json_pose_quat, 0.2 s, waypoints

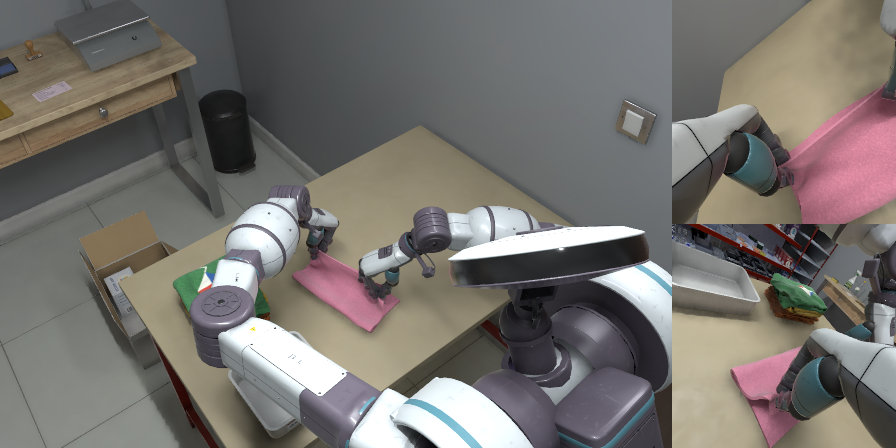R 613 -138 57, 3 3 -100, 73 68 4, 0, tips 20 47 153, 25 65 155, 5 62 154. L 828 -112 59, 8 19 -98, -15 97 17, 0, tips 22 -46 154, 30 -64 155, 6 -61 154. Base. Camera -140 536 1307, 57 -42 -70, -63 -77 -5
{"right": {"position": [0.613, -0.138, 0.057], "rotation": [0.009, 0.399, 0.917, 0.018], "gripper": 0.000, "thumb": [0.020, 0.047, 0.153], "index": [0.025, 0.065, 0.155], "middle": [0.005, 0.062, 0.154]}, "left": {"position": [0.828, -0.112, 0.059], "rotation": [0.045, -0.073, 0.992, 0.090], "gripper": 0.000, "thumb": [0.022, -0.046, 0.154], "index": [0.030, -0.064, 0.155], "middle": [0.006, -0.061, 0.154]}, "base": [0.000, 0.000, 0.000]}

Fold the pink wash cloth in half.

{"right": {"position": [0.613, -0.141, 0.053], "rotation": [0.007, 0.397, 0.918, 0.017], "thumb": [0.024, 0.075, 0.142], "index": [0.029, 0.043, 0.146], "middle": [0.006, 0.054, 0.150]}, "left": {"position": [0.829, -0.116, 0.055], "rotation": [0.042, -0.077, 0.992, 0.094], "thumb": [0.024, -0.067, 0.146], "index": [0.029, -0.049, 0.150], "middle": [0.006, -0.056, 0.152]}}
